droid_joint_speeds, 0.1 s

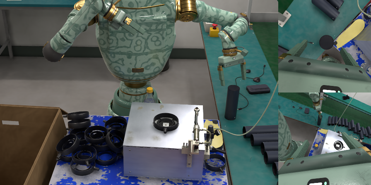R joints 83 29 -34 125 -114 102 -55, 396 -22 478, 8 79 -61, 89 22 40, 110. L joints -28 66 36 140 -158 108 19, 357 428 197, 31 14 -94, 37 -93 -1, 110. Torso joints 250. Camera 2119 -174 1222, -85 8 -52, 9 100 0

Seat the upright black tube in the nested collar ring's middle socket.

[0.00, 0.00, 0.00, 0.00, 0.00, 0.00, 0.00, 0.00, 0.11, 0.02, -0.37, -0.11, -0.09, -0.24, 0.16, 0.00, 0.000]
